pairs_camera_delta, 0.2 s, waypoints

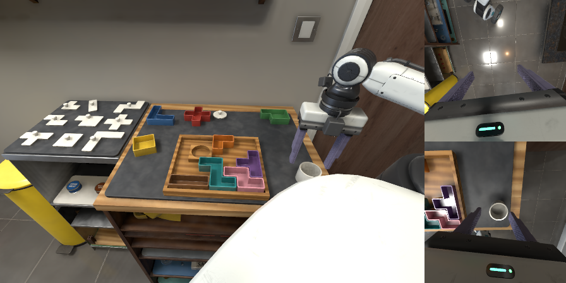R 274 53 545, -1 76 64, 97 15 -17, 82. L -468 414 55, 0 76 64, 2 64 -76, 128. Base. Head -48 40. Camera 480, 0 -77 -64

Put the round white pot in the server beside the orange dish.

R: position x=+9 y=+3 z=-4 rotation rx=-0.1 ry=+0.3 rz=+0.1 | L: position x=+0 y=+0 z=+0 | base forward=+0 left=+0 turn_left=+0.0 | head pan=+0.2 tilt=+0.0
